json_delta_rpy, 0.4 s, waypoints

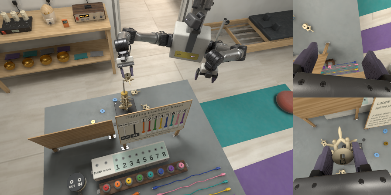R 663 -386 419, 63 33 -71, 45 -89 -1, 42. L 560 80 393, 0 0 -100, 0 100 0, 94. Base. Camera 1340 -191 1258, -54 -5 -84, -18 98 5

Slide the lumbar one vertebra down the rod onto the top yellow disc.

{"right": {"position": {"x": 12.8, "y": -25.6, "z": -4.1}, "rotation": {"roll": -0.1, "pitch": -0.2, "yaw": -0.3}, "grip": 0.32}, "left": {"position": {"x": 0.0, "y": 0.1, "z": 0.0}}, "base": {"forward": 0.2, "left": 0.1, "turn_left": 0.0}}
